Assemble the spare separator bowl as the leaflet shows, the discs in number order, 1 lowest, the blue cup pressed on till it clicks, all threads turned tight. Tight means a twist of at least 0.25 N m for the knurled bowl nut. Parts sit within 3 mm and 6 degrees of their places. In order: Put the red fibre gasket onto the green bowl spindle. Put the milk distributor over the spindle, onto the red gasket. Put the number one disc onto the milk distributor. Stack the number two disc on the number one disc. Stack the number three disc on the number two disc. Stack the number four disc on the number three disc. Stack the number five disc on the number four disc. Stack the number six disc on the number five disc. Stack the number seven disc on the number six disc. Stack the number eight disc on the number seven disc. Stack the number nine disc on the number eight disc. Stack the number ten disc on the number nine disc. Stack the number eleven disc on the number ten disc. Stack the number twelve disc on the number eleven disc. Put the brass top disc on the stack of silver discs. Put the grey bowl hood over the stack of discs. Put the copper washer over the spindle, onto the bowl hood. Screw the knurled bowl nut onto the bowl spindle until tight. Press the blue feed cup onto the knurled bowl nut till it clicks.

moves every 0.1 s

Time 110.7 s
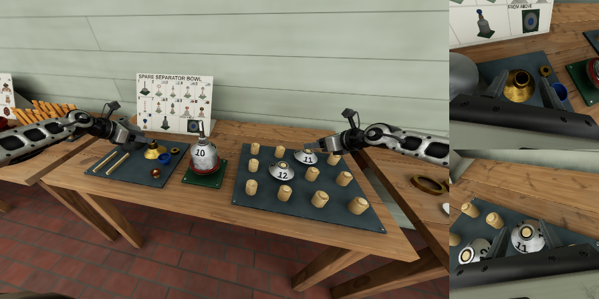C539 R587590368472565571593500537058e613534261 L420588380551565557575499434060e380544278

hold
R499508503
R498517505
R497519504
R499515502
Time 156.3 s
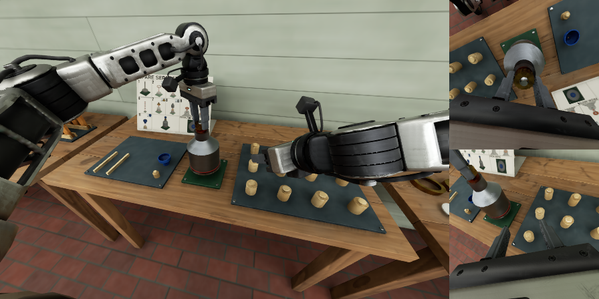C539 R526564323472565570593500537058e602498261 L481559353500600500433500574037e423522315

hold
L499500503501500500513
hold
hold
L501500500
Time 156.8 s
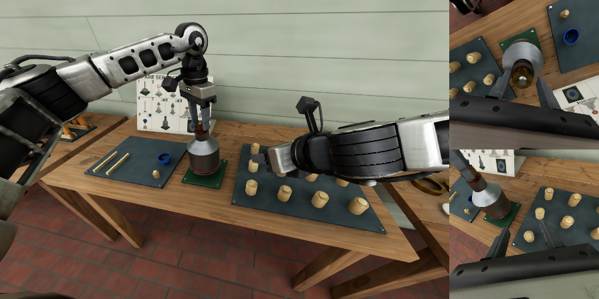C539 R526564323472565570593500537058e602498261 L481559354500600500433500574050e423522314

L501500499500498500500
L500500500500486500500
L500500500500472500500
L500500500500460500500
L500500499500453500500
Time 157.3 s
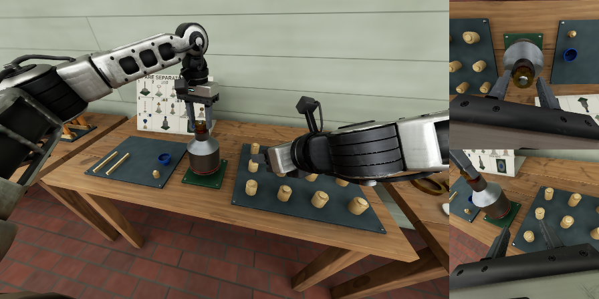C539 R526564323472565570593500537058e602498261 L481559354500600500411500545050e423521314

L500500500500449500500
L500500500500448500500e498495498
L500500500500448500500
L500500499500448500500
L500500500500449500500
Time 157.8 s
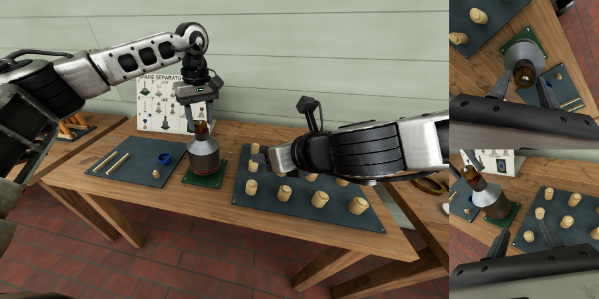C539 R526564323472565570593500537058e602497261 L481559354500600500417500445050e423520314

L500500500501449500500
L500500500501448500500
L500500500500448500500
L500500500500448500500
L500500499500449500500
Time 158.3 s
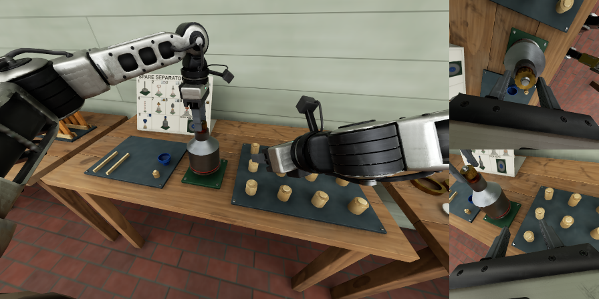C539 R526564323472565570593500537058e602497261 L481559354499600500498500400050e423519314

L500500499501449500500
L500500500501448500500
L500500500500448500500
L500500500500448499500e499495499
L500500500500448500500
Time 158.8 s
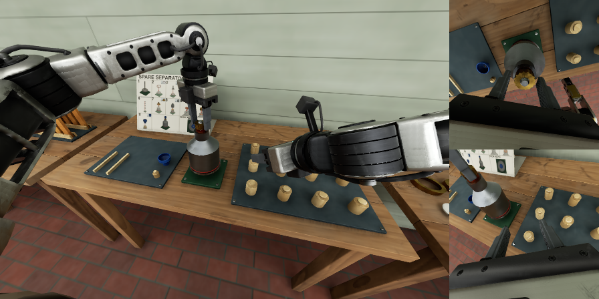C539 R526564323472565570593500537058e602497261 L481559353500600500581500441050e423518314

L499500500500449500500
L500500500500449500500
L500500499501448500500
L500500499501448500500
L500500500500448500500
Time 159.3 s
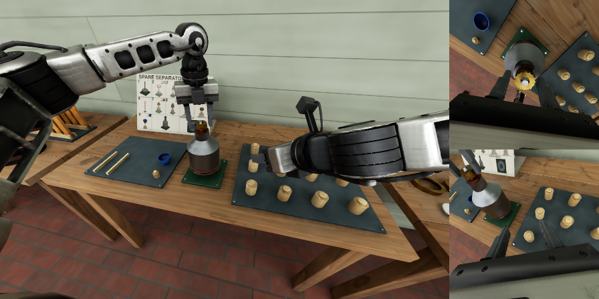C539 R526564323472565570593500537058e602497261 L481559353500600501595500532050e422517313

L500500500500448500500
L500500500500450500500
L500500500500456500500e499494498
L500500500500465500500
L500499500500480500500
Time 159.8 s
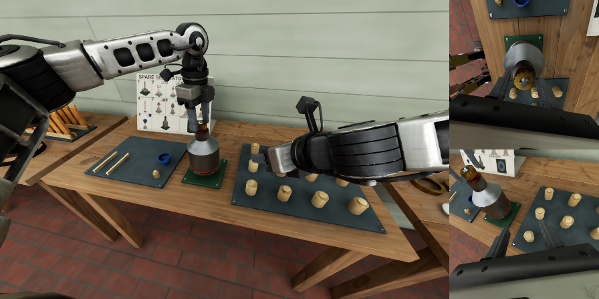C539 R526564323472565570593500537058e602497261 L481559353500600500545500589050e422515313

L500500500500493500500
L500500500
hold
L500500500500500500460
L500500500500500500460
L500500500500500500462
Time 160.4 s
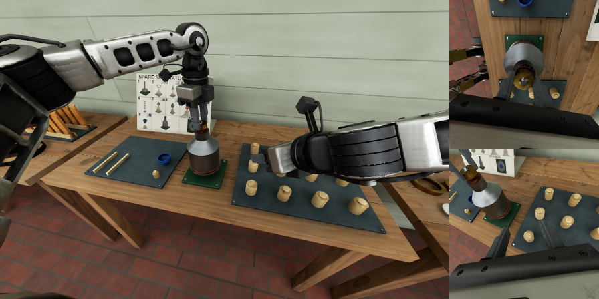C539 R526564323472565570593500537058e602497261 L481559353500600500542500591035e422515313

hold
L500500499500503500500
L500500499500514500500
L500500499500528500500
L500500499500540500500
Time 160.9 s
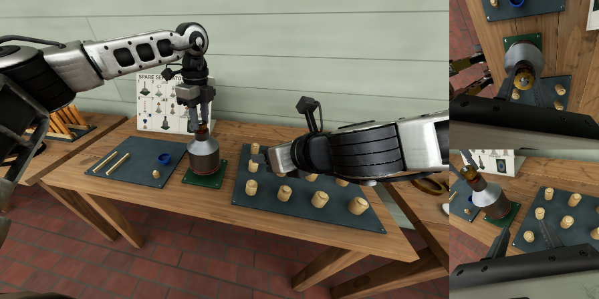C539 R526564323472565570593500537058e602498261 L481559353500600501560500580035e422515313

L500500499499548500500
L499500499499552500500
L499500499500552500500
L499500499499552500500
L499500499499552501500
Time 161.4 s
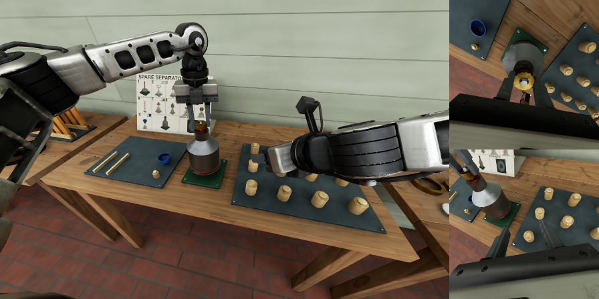C539 R526564323472565570593500537058e602497261 L481559353500600501600500501035e422517313

L499500499500552501500
L499500499500553501500
L498500499499553501500
L498500499500552501500
L498500499500552501500e499498499
